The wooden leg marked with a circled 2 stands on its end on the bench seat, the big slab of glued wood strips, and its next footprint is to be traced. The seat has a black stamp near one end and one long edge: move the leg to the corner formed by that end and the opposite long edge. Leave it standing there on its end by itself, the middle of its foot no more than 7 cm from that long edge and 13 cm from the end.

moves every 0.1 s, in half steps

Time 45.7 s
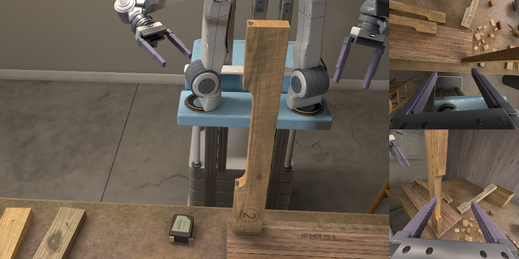C537 R490642521562528426424495435080e521610586 L607653507478592469404473490080e594611593

hold
R507504495500496500500
R516512487502488502500
R533524475504478501500
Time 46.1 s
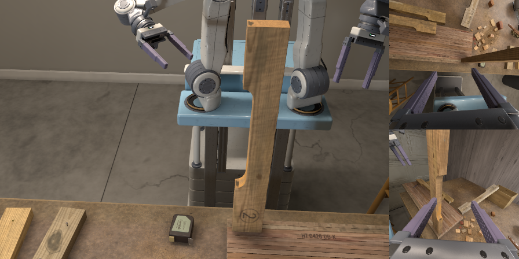C537 R492643519564529429427495432080e520610586 L607653507478592469404473490080e594611593

R547536463505468503500
R558544453505462503500
R563546450505458503500
R565548452505458505500
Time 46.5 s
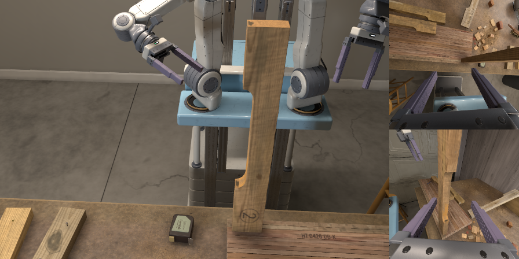C537 R502650511578532447445496417080e512609585 L607653507478592469404473490080e594611593

R567550451505458505500
R569552451505458505500
R569552451507458505500
R571554451505458505500
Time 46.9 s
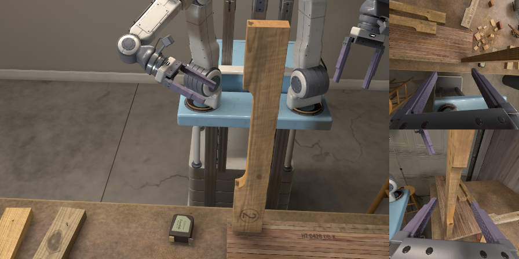C537 R514659503588536470468498405080e503609576 L607653507478592469404473490080e594611593

R573554450505458505500
R566550456503462504500
R555542463503470504500
R537528476502480502500
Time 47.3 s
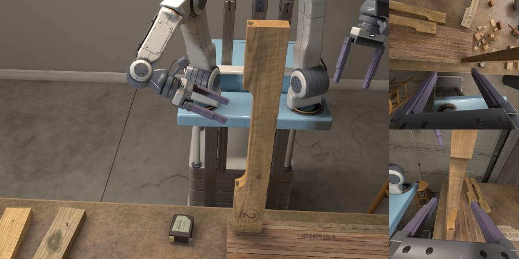C537 R525668495592539491490500400080e497612562 L607653507478592469404473490080e594611593

hold
hold
R500500500
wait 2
R510500500
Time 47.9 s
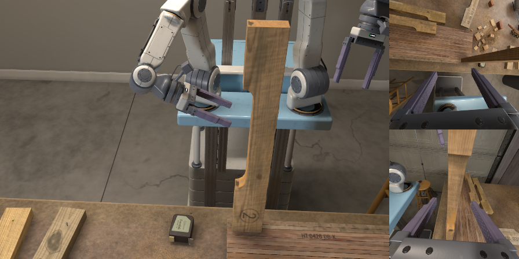C537 R526669495592539493493500400080e497613559 L607653507478592469404473490080e594611593

R524502498
R548506497
R570510493
R584512493
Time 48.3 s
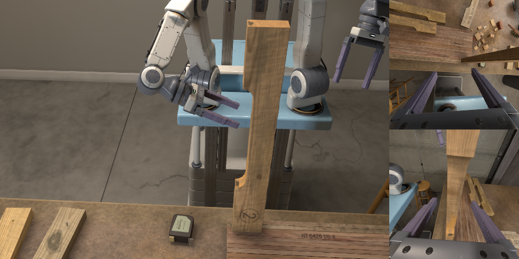C537 R533670494592539493493500400080e499613560 L607653507478592469404473490080e594611593

R590512494
R582512496
R568510496
R550508496
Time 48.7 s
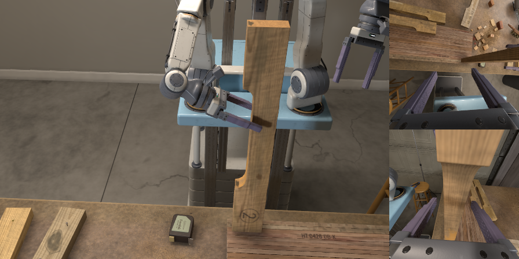C537 R548672493592539493493500400080e503612560 L607653507478592469404473490080e594611593

R534506497
R518502499
R508500499
hold
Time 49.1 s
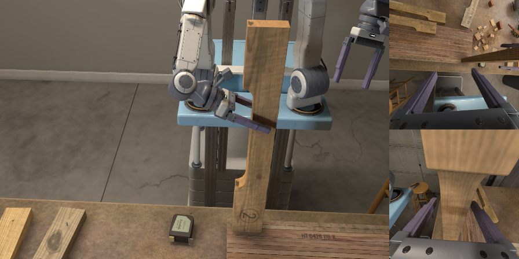C537 R552673493592539493493500400080e504612560 L607653507478592469404473490080e594611593

R500500500500500500460
R500500500500500500460
R500500500500500500460
R500500500500500500460
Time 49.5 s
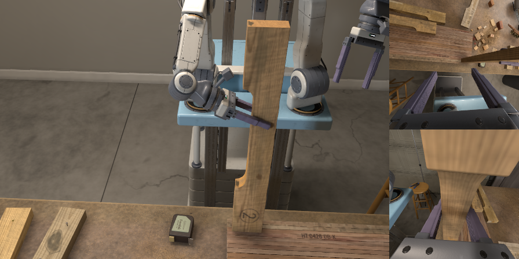C537 R553673493592539493493500400042e504612560 L607653507478592469404473490080e594611593

R500500500500500500490
R500500500500500500490
R500500500500500500490
R500496500
R500490500
R500480500
R500470500
R500462502
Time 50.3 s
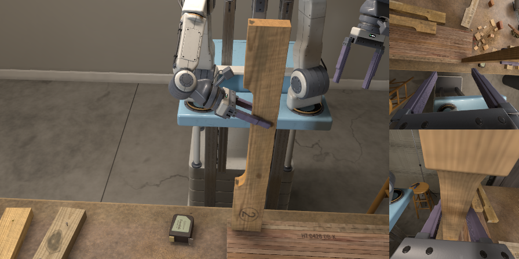C537 R553671492592540494493501400042e505612561 L607653507478592469404473490080e594611593

R500466502
R498470500
hold
hold
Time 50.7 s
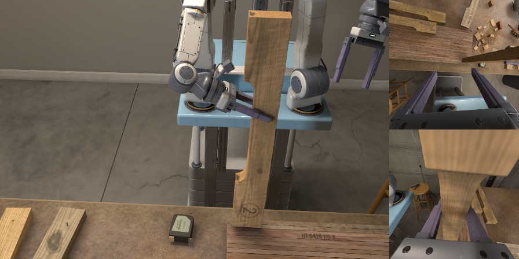C537 R553667493592539493493500400042e505611563 L607653507478592469404473490080e594611593

hold
R500494498
R499494490
R500494476500502500500
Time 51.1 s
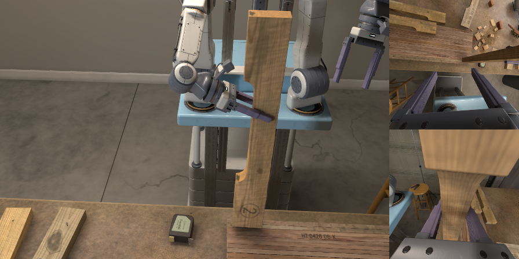C537 R553666491592539493493500400042e505612563 L607653507478592469404473490080e594611593

R501492453498504500500
R502492433498506498500
R503490411498508498500
R504490392500508498500
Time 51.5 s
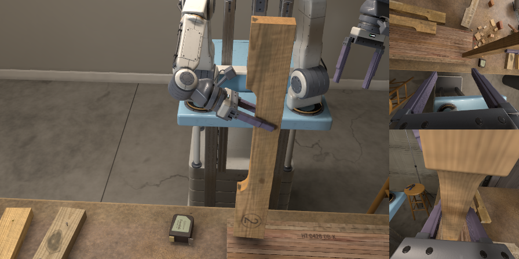C537 R553666479591539490489500401042e504614555 L607653507478592469404473490080e594611593

R504490380500508498500
R503490376498508498500
R503492376498508498500
R505494376498508498500
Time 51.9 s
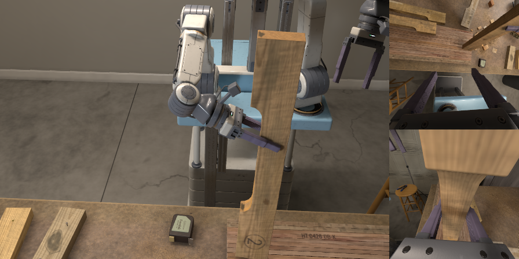C537 R554666458591540487485501401042e503621539 L607653507478592469404473490080e594611593

R505496376498508498500
R503498376
R503500388498506498500
R503502402
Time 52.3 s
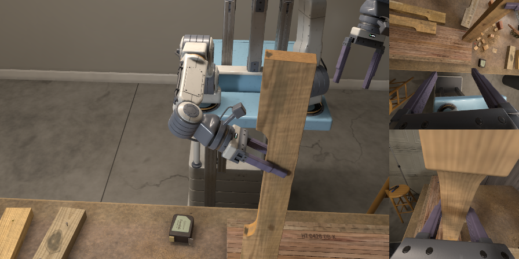C537 R555667437590540484482501402042e503636522 L607653507478592469404473490080e594611593

R502504421497504496500
R501506437497504496500
R500508458
R500508476
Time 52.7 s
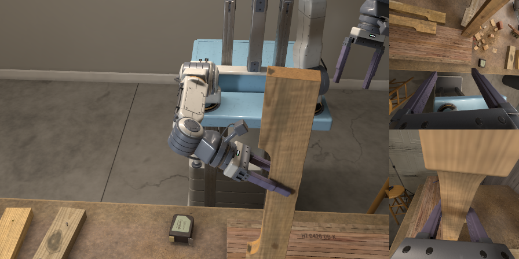C537 R555669426590539483481500402042e503651511 L607653507478592469404473490080e594611593

R500510488
R499510496
R498510500
R498508502
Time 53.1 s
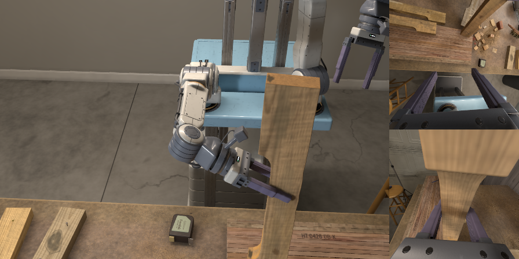C537 R556672425591539482481500402042e503653510 L607653507478592469404473490080e594611593

R498506502
R498504502
R498504502
hold
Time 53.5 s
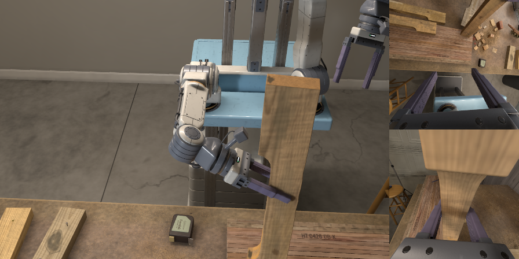C537 R556673425590539482481500402042e503653510 L607653507478592469404473490080e594611593

hold
R498496500
hold
hold
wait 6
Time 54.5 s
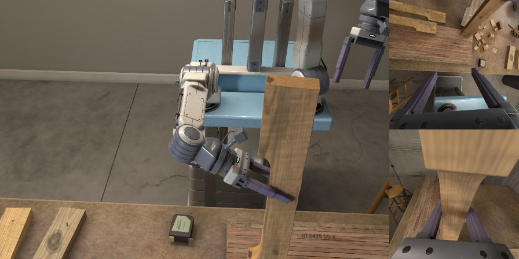C537 R555673425590539482481500402042e503653510 L607653507478592469404473490080e594611593

R500500500500500500510
hold
R500502500500500500512
R500504500
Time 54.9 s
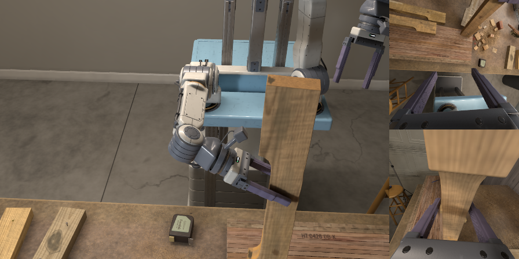C537 R555673425591538482481500402062e503653510 L607653507478592469404473490080e594611593

R498502502500500500518
R484502504500500502500
R469502507
R439498511
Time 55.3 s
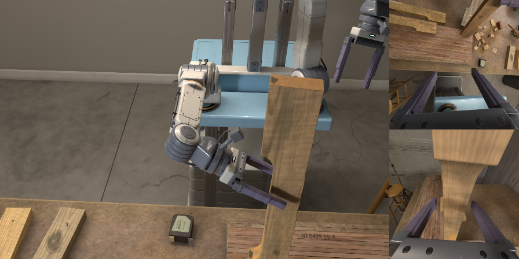C537 R552673426590539482480500402080e502652510 L607653507478592469404473490080e594611593

R418492519
R400486523500500502500
R397482528501500504500
R400480535502500510500
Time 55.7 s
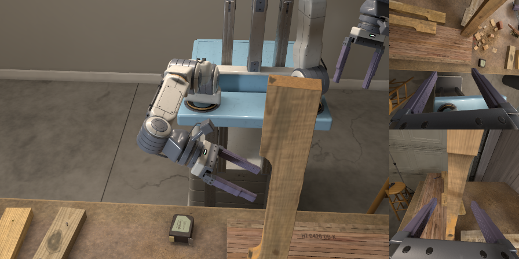C537 R535670430590540482480500402080e494650513 L607653507478592469404473490080e594611593

R405478541504500516500
R421480540505500517500
R440484533504500516500
R467492521
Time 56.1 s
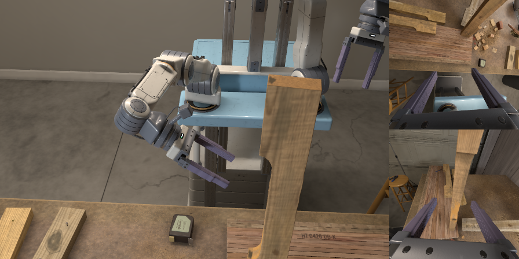C537 R522667436585549483480500402080e489645517 L607653507478592469404473490080e594611593

R485496510
hold
hold
hold
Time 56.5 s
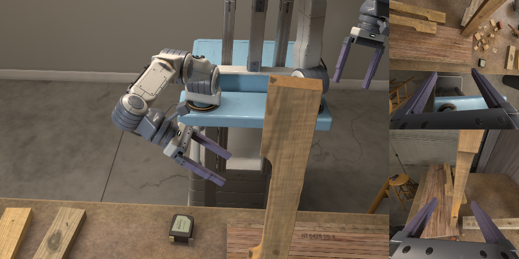C537 R521667437585550483480500402080e488645517 L607653507478592469404473490080e594611593

hold
hold
hold
hold
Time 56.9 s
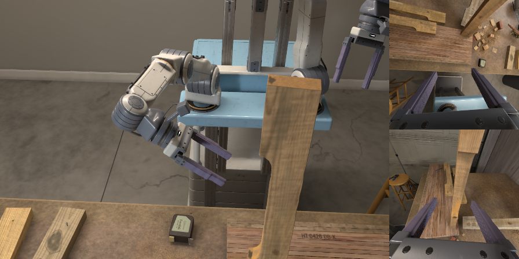C537 R521667437585550483480500402080e488645517 L607653507478592469404473490080e594611593

hold
hold
hold
hold
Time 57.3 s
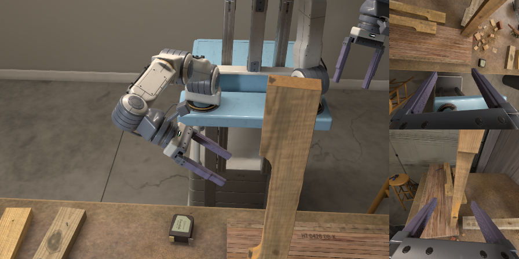C537 R521667437585550483480500402080e488645517 L607653507478592469404473490080e594611593

hold
hold
hold
hold
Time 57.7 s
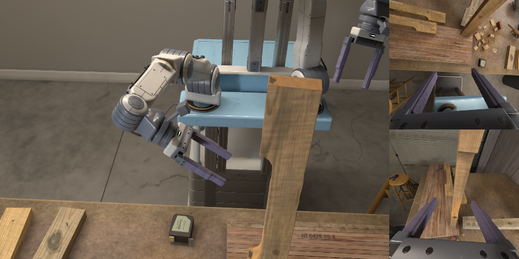C537 R521667437585550483480500402080e488645517 L607653507478592469404473490080e594611593

hold
hold
hold
hold
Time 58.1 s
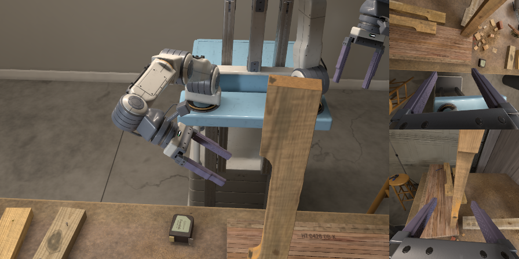C537 R521667437585550483480500402080e488645517 L607653507478592469404473490080e594611593

done
